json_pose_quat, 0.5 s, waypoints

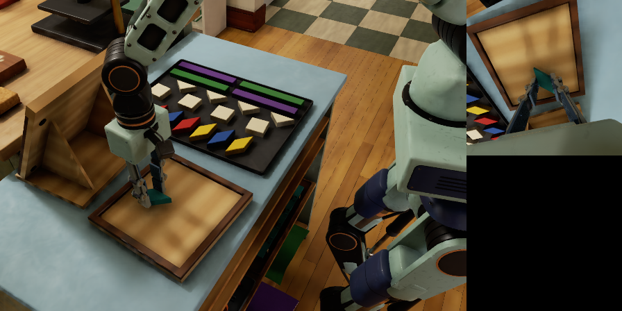R 538 177 58, 0 0 -100, 35 94 0, 31. Base. Camera 253 678 689, 17 -70 -70, -97 -23 0
{"arm": {"position": [0.538, 0.177, 0.058], "rotation": [0.000, -0.179, -0.984, 0.000], "gripper": 0.031}, "base": [0.000, 0.000, 0.000]}

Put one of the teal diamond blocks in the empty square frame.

{"arm": {"position": [0.538, 0.177, 0.047], "rotation": [-0.002, -0.174, -0.985, 0.000], "gripper": 0.027}}
